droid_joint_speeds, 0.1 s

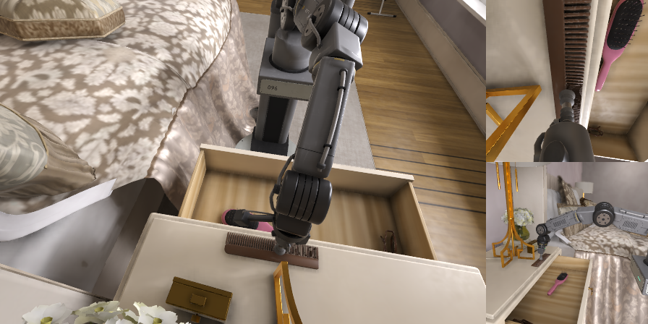R joints -11 71 -25 46 27 60 68, 736 10 842, 12 0 -99, -97 -23 -12, 0. Torso joints 484. Camera 903 -71 1357, -60 -5 -80, -15 99 5

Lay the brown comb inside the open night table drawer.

[0.00, 0.04, 0.01, 0.01, 0.00, -0.05, 0.00, 1.00, 0.000]
